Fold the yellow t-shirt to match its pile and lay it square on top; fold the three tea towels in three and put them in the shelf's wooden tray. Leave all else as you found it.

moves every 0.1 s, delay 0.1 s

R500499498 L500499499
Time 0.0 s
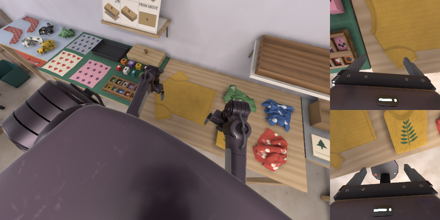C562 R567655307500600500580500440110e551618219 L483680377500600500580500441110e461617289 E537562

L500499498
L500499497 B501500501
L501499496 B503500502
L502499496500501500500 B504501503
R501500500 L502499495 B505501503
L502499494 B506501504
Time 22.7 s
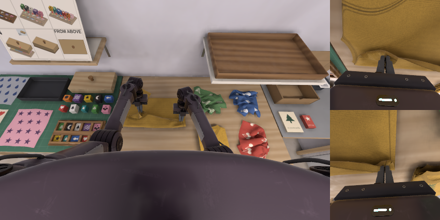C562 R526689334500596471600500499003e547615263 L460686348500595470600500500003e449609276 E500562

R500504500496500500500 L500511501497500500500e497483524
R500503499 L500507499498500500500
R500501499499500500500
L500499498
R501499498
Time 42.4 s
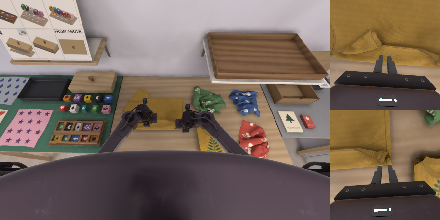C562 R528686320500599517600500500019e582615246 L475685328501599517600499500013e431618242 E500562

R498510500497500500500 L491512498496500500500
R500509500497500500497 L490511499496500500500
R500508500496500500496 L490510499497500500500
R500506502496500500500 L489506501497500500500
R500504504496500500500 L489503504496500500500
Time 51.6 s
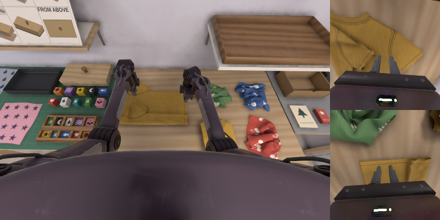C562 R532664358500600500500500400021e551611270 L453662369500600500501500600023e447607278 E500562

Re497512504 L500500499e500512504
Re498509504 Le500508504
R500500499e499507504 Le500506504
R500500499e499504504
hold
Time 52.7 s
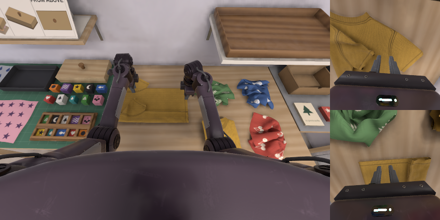C562 R532656358500600500500500400021e549612271 L453655369500600500501500600023e447608279 E500562

B530500500
B534500501
B531500501
B521500500
B509500500
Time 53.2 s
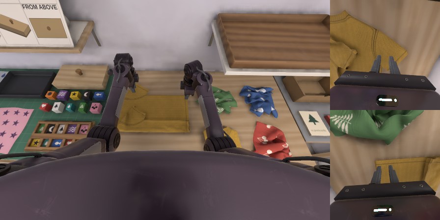C562 R532657358500600500500500400021e549612269 L453655369500600500501500600023e447607278 E500562

hold
hold
hold
hold
hold
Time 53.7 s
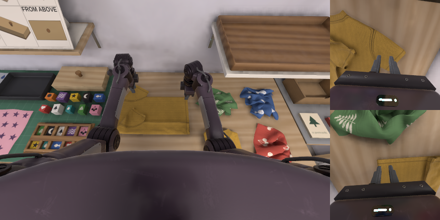C562 R532656359500600500500500400021e549612271 L453655369500600501501499600023e447608279 E500562

hold
hold
hold
hold
R501502500 L500502504
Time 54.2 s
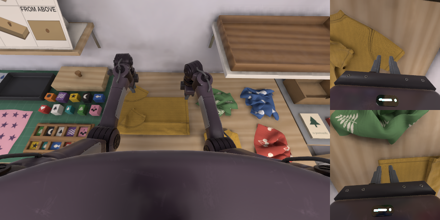C562 R532656358500600500500500400021e549612270 L453655369500600500501500600023e447608279 E500562

R502504502 L501505509
R502505502 L501507512
R502506502 L501508513
R502507502 L500509512
R502507501500500500503 L500509511
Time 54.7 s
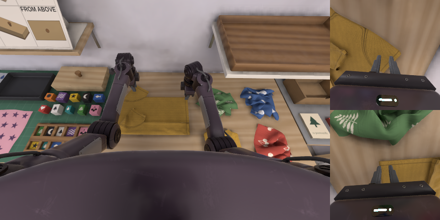C562 R533659359500600500500500400021e549612271 L453658374500600500501500600023e448604283 E500562

R501507500 L500508509
R501507500 L500508506
R501507500 L500508503
R500507499 L500507501
R500507499 L500506500
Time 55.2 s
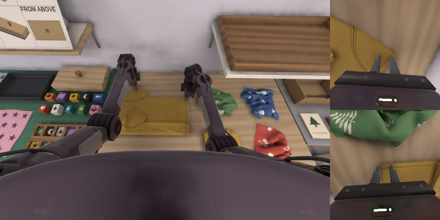C562 R533663360500600500500500400024e551611272 L453664379500600500501500600023e449600288 E500562

R500506498 L500505500
R500505498 L500504500
R500504499500501500497 L500503499500500500503
L500502498
R500502499500500500500
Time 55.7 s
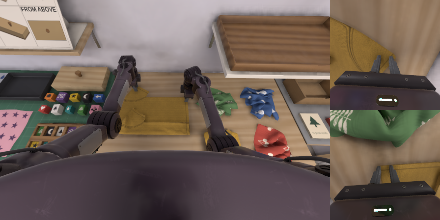C562 R533666360500600500499500400024e551611272 L453666380500600500501500600023e449599290 E500562

R500502499500500500496 L500502499500500500503
R500502499500500500509
L500502498500500500497
hold
hold
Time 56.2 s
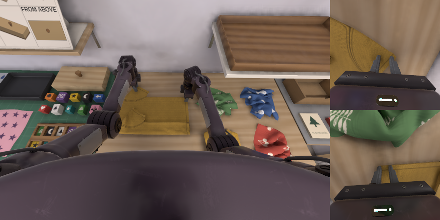C562 R533666361501600500499500400020e551611273 L453666381500600501501499600026e449599291 E500562

R500502498501500501497 L500502497499500500493
R500502497500500500490 L500502496499500500490
R500502496500500500500 L500502495
R500502495500500500490 L500502494500500500495
R500502495500500500491 L500502493
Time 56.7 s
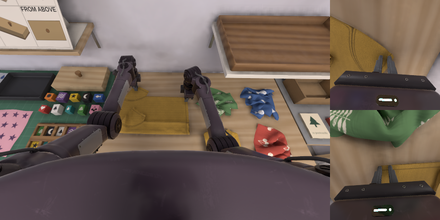C562 R533666360500600500500500400013e551612272 L453666380500600500501500600007e449599290 E500562

R500502495500500500494 L500502494500500500495
R500502495 L500502494
R500502496500500500495 L500502495499500500500
hold
hold
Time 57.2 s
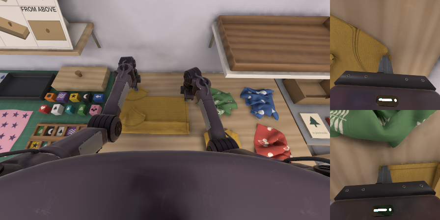C562 R533666359501600501500501400000e551612270 L453666378500600500501500600000e449601288 E500562

hold
R500500498 L499499496
R500497497 L499496496
R500494497 L500493497
R500491498 L500491498
R500491499 L500492498
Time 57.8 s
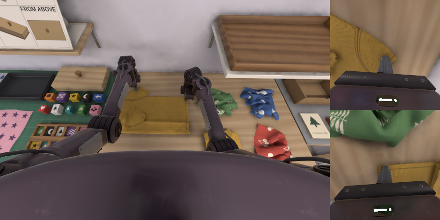C562 R533665358501600500500500400000e551613269 L453664377500600500501500600000e449602287 E500562

R500493499 L500493498
hold
L500498499
hold
hold
R500499499500500500513 L501499499500500500513
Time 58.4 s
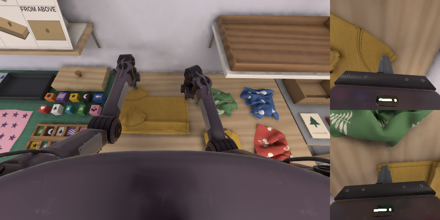C562 R533663358500600500500500400000e551613269 L453662377500600500501500600000e448602286 E500562

R499499499500500500525 L501499499500500500526
R499500499 L502500499
R499501499500500500538 L502501498500500500539
R499501499 L502501498
R500501500500500500529 L501501499500500500517
R500502499 L501501499
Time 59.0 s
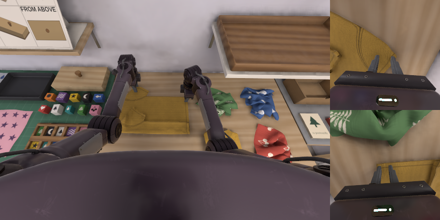C562 R533663358500600500500500400028e550612269 L454663377500600500501500600039e449602287 E500562

R500502499 L501502498
R500503499 L501503498
R500504499 L500504499
R500506499 L500505499
R500506499 L501506498
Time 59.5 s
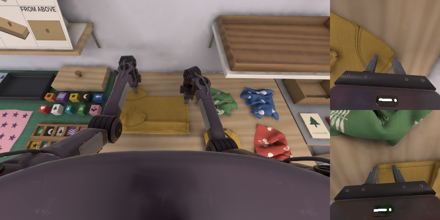C562 R532665358500600500500500400042e551612270 L454665377500600499501501600043e449601287 E500562

R500503499
L500501498
hold
L500501499500500500500
R500501499500500501497 L500501499500500500497
L500501498500500500497
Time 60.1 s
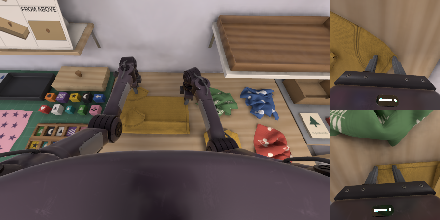C562 R532666358501600500500500400042e551612270 L454666378500600500501500600043e449601287 E500562

L500501498500500500497
hold
R500501499500500500497 L500501499500500500497
hold
hold
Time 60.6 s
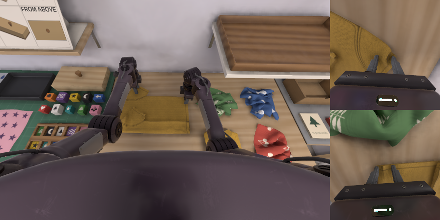C562 R532666358500600500500500400036e551612270 L454666378500600500501500600037e449601287 E500562

R500501499501500500497 L500501498500500500497
hold
R500501499500500500497 L500501498500500500497
R500501498
R500501497500500500497 L500501497499500500497
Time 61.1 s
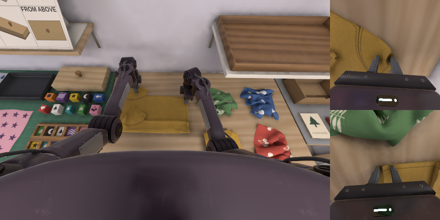C562 R532666358500600500499500400031e551612270 L454666378500600500501500600032e449602287 E500562

hold
R500501497500500500497 L500501496500500500497
R500501496
R500501496500500500497 L499501496500500500496
L499501496
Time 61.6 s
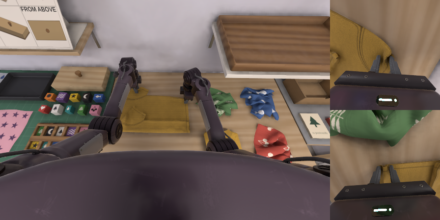C562 R532666358500600500499500400025e551613269 L454666377500600500501500600026e449602286 E500562

R500501497500500500496 L499501496499500501496
R500501496 L500501496
R500501496500500500497 L500501496500500500497
hold
R500501497500500500496 L499501496500500500496
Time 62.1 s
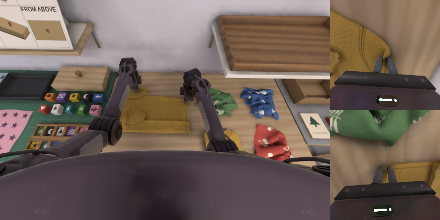C562 R532666357500600500499500400015e551613268 L454666376500600500501500600015e449603285 E500562

R500501497
R500501496500500500497 L500501497500500500497
L500501496
R500501497500500500497 L500501496499500500497
R500501496 L499501497
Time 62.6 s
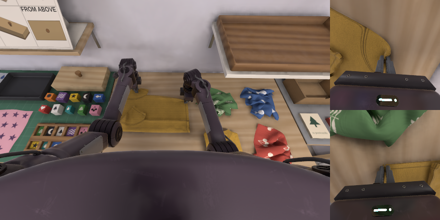C562 R532666356500600500499500400007e551614267 L454666375500600501501499600007e449604284 E500562

L499501497
R500501496 L499501496
hold
R500501496 L500501496
R500501496 L500501496
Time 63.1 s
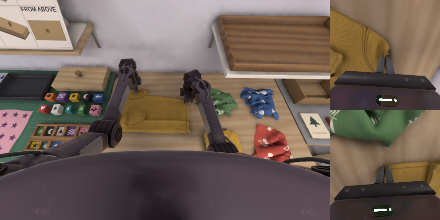C562 R532666355500600501499501400004e551614266 L454666374500600500501500600004e449604284 E500562

R500501496 L499501496
L499501496500500500500
hold
hold
hold
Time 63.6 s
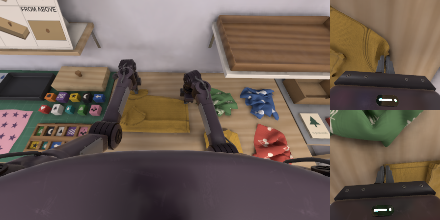C562 R532666354500600501499501400004e551614266 L454666373500600500501500600004e449605283 E500562

R500499497501500500500 L499496498501500500500
R500497497503500500500 L499491497503500500500
R500496497504500500500 L500487496504500500500
R500494497505500500500 L500486495505500500500
R501493498506500500500 L500485494506500500500
R501494497506500500500 L500484492506500500500
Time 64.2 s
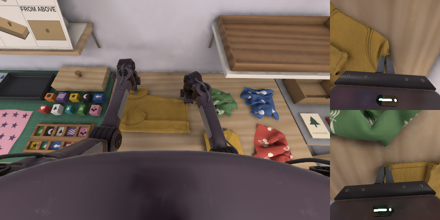C562 R532665353500600506499506400004e552615262 L454662372500600506501494600004e448608278 E500562

R500494496506500500500 L500484490506500500500
R499494496506500500500 L500484487506500500500
R500493495507500500500 L500485485506500500500
R501493493507500500500 L499485483507500500500
R501494493508500500500 L499486479508499500500
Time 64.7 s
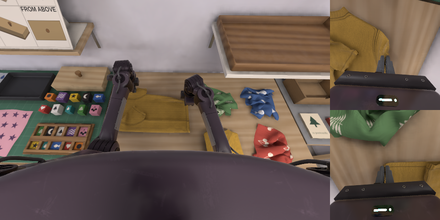C562 R532661352500598518499518402004e557617255 L454653366500598518501482598004e446614267 E500562

R500494493508500500500 L500487477508499500500
R500494492508500500500 L501489475507500500500
R500495491508500500500 L500491474507500500500
R500496491508500500500 L499494473508500500500
R500496491508500500500 L500496473508500500500
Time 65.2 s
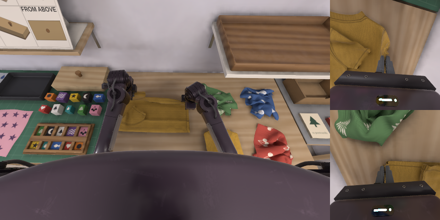C562 R532659348500595532499532405004e565618247 L454647354500595532500468595004e442618250 E500562

R500497491508500500500 L500499473508500500500
R500498491508500500500e531493495 L500501474508500500500
R500499491508500500500e533490499 L499503475507500500500
R500500492507500500500e532489501 L500505477507500500500e490493464
R499501493507500500500e529488503 L500507479508500500500e490492465
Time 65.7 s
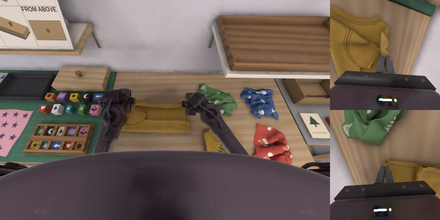C562 R532657344501589546499546411004e582615243 L454647340500589546500454589004e438618229 E500562

R499501494508499500500e529487505 L500509481508500500500
R499502494507500500500e526486508 L500511483507500500500
R500502495507500500500e523485510 L500512486506500500500
R500503496506500500500e519487511 L500512490506500500500
R500504497506500500500 L500512492506500500500
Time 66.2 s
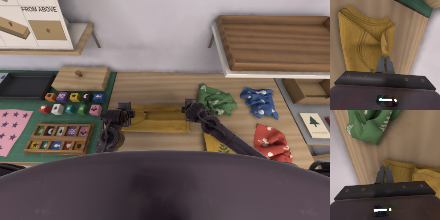C562 R532658341500582558499558418004e597607247 L454652331500582557500443582004e434613212 E500562

R500503498506500500500 L499512494506500500500
R500503498505500500500 L499511495505500500500
R500502498504500500500 L500510496505500500500
R500502498504500500500 L500509497504500500500
R500501499
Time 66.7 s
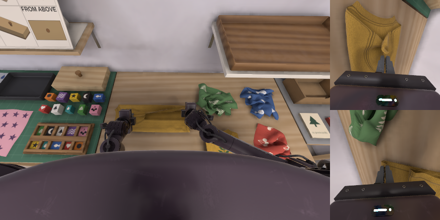C562 R532660340500576565499565424004e603603251 L454658328500576565500435576004e433610204 E500562

L500501499501500500500
hold
hold
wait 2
R499499499 L499499500
L499500501
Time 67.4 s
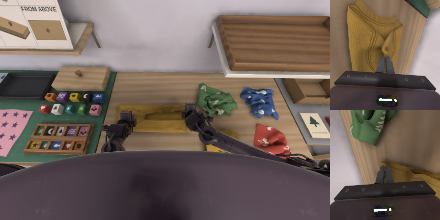C562 R532661340500574567499567426004e603602252 L454660327500574567500433574004e433609203 E500562

hold
hold
hold
R500499499499500500510 L500499499499500500510
R500499499498500500500 L500499499498500500500
R500500499498500500500 L499499499497500500500
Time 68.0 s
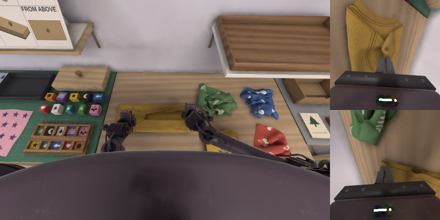C562 R532661340500575566499566425004e603603252 L454660328500575566500434575004e433610204 E500562

R500500499497500500515 L499500498497500500515
R500499499497500499500 L500500498497500500500
R499499499497500500500 L500499498497500500500
R498499498495500500500 L500499498495500500500
R499500497493500500500e489508492 L500500497493500500500
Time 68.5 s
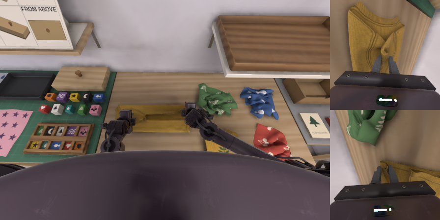C562 R532661340500579561499561421021e601604250 L453660327500579561500439579020e434611206 E500562

R500500497492500500500 L500500495492500500500
R500501496491500500500 L500500494491500500500
R500501494491500500500 L500500493491500500500
R500501493491500500500 L500500492491500500500
R500501492491500500500 L500500491491500500500
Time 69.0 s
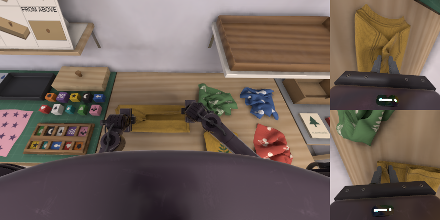C562 R532661338500588548499548412021e591611243 L454660325500588547500453588020e435613210 E500562

R500501492491500500500 L499500491491500500500
R500500493491500500500 L499500491491500500500
R500499493492500500500 L500500490492500500500
R500499491493500500500 L500500489493500500500
R500499490494500500500 L500499488493500500500
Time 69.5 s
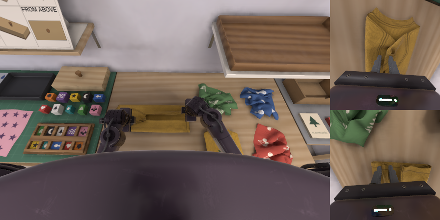C562 R532662334500595532500532405021e574617237 L454661320500595532500468595020e436614213 E500562

R500499491494500500500 L500499487493500500500
R500499491493500500500 L500499487493500500500
R500499491493500500500 L500500488493500500500
R500498491493500500500 L500499489494500500500
R500496491495500499500 L500497489495500500500
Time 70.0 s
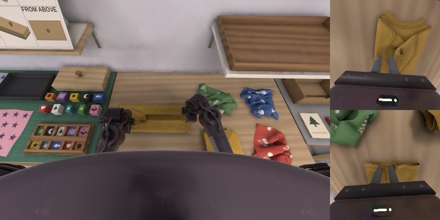C562 R532662329500598520500520402021e563619235 L454661313500598520500480598020e436615214 E500562

R500493492497500499500 L500495489496500500500
R500488493498500500500 L500491490497500500500
R500486495498500500500 L500489491
R500491497498501500500 L500493495499500500500
L500498498
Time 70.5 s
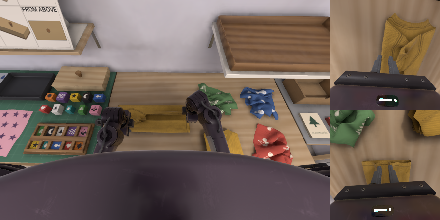C562 R532657326500599514500514401021e557619234 L453657309500599514500486599020e434614214 E500562

R500499499500500500500
hold
hold
hold
L501499499
hold
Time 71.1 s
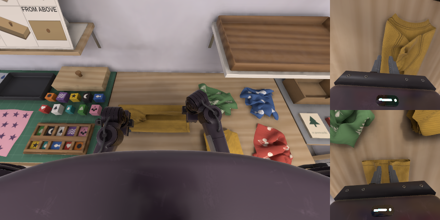C562 R532656326500599514499514401021e556619234 L454657309500599514500486599020e434614214 E500562

hold
hold
R500499500500497500500 L500499500501503501500
R500499500500493499500 L501498501501506502500
R499499499500491499500 L501497501501508502500
R499499499500491499500 L500497502501509501500
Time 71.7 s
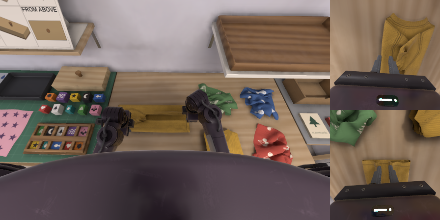C562 R532656326500599514504514401021e556619234 L454656309500599515505485599020e433614214 E500562

R499499499500490499500 L500498503501510501500
R499499500500489498497e495500503 L501498504501511502497
R499499500500488498500 L501497505501512502500
R499499500500487498500 L501497505501512502500
R498499499500487498500 L501498505502512502500
